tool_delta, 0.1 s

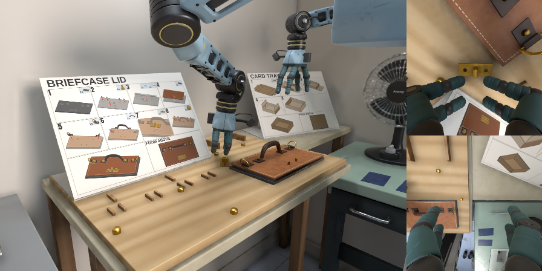R 318 96 994, -1 100 -1, 74 1 67, 112, tips 19 -66 131, 19 66 131, -19 66 131, -19 -66 131. L 44 270 796, -14 99 0, -5 -1 -100, 25, tips 19 20 109, 19 -21 109, -19 -21 109, -19 21 109. Base. Camera 314, 0 26 97, 100 1 0

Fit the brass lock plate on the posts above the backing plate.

R500500500500500500500t500499500m500500500r500500500 L497500505501499501501t500500500i500500500m500501500r500500500 B500500500
